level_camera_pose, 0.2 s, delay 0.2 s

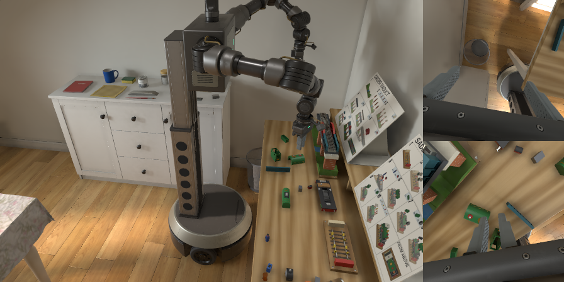R 379 777 1146, 1 100 0, -65 0 -76, 18. L 501 656 1800, 0 100 0, -19 0 -98, 110. Base. Camera 1716, -2 54 84, 100 3 0
R595694536501600500435500424018 L625664700500600500481500402110 B500500500

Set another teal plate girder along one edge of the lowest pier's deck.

R576708534500600500481500402018
